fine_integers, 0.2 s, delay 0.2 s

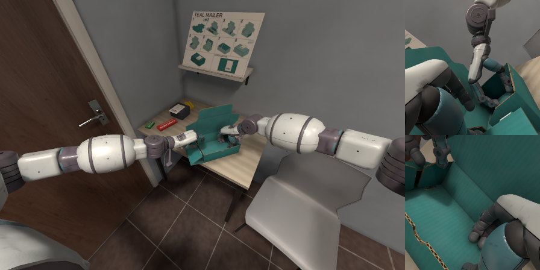R 789 59 802, 0 1 -100, 50 87 1, 38, tips 21 33 151, 29 92 154, 6 90 154. L 692 205 864, 57 -27 -78, -53 60 -60, 22, tips 21 -29 153, 22 -87 155, 9 -55 93. Base. Head 18 44. Camera 198 25 1426, 69 22 -69, 30 -95 0
78879,5881,80191,8109,30346,191,3772,2104,3268,15125,2932,9195,15376,612,8966,15386,69183,20522,86406,-10194,23961,-6871,2172,2078,-2878,15329,2242,-8717,15469,879,-5464,9300,0,0,0,3061,7639

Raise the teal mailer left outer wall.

78585,5275,77380,8093,30414,-329,4562,2156,2594,15278,2948,9096,15442,531,9098,15434,70133,19757,85774,-10443,24294,-6258,2030,2157,-3069,15330,2235,-8729,15466,876,-5462,9308,-4,-2,3,3061,7639
